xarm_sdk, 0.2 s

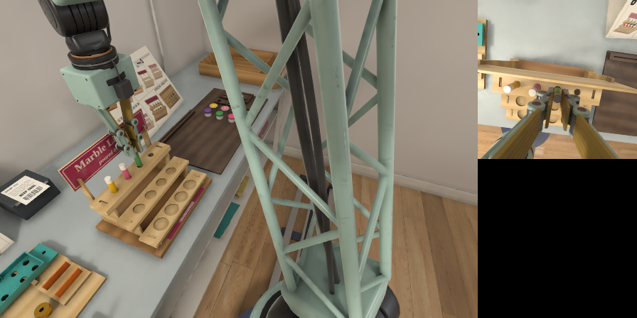R 621 91 1007, 0 0 -100, 49 -87 0, 14. Base. Head -38 44. Camera 45 160 1443, 57 -44 -70, -61 -79 0
arm.set_servo_cartesian([621.3, 90.6, 1007.2, -179.9, 0.0, 29.6])
arm.set_gripper_position(70)
base.move(0.0, 0.0, 0.0)
head.move(-37.9, 44.0)

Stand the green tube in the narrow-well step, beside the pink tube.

arm.set_servo_cartesian([621.3, 90.6, 1000.2, -180.1, -0.1, 29.6])
arm.set_gripper_position(0)
base.move(0.0, -0.1, 0.0)
